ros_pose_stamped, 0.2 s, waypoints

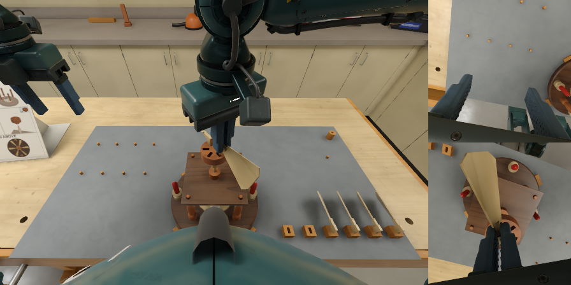R 330 -14 282, 1 0 -100, -51 86 0, 5. L 425 328 290, 0 0 -100, -1 -100 0, 70. Base. Head 0 47. Camera 109 0 522, 68 0 -73, 0 -100 0
right_pose: {position: {x: 0.3300, y: -0.0140, z: 0.2823}, orientation: {x: -0.265, y: 0.964, z: 0.000, w: 0.004}}
right_gripper: {position: 0.0052}
left_pose: {position: {x: 0.4249, y: 0.3284, z: 0.2900}, orientation: {x: -1.000, y: 0.004, z: 0.001, w: 0.001}}
left_gripper: {position: 0.0698}
base: {forward: 0.0000, left: 0.0000, turn_left: 0.000}
head: {pan: -0.001, tilt: 0.821}

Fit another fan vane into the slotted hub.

right_pose: {position: {x: 0.3300, y: -0.0140, z: 0.2803}, orientation: {x: -0.264, y: 0.965, z: 0.002, w: 0.005}}
right_gripper: {position: 0.0002}
left_pose: {position: {x: 0.4246, y: 0.3282, z: 0.2912}, orientation: {x: -1.000, y: 0.004, z: 0.001, w: 0.001}}
base: {forward: -0.0006, left: -0.0003, turn_left: 0.000}
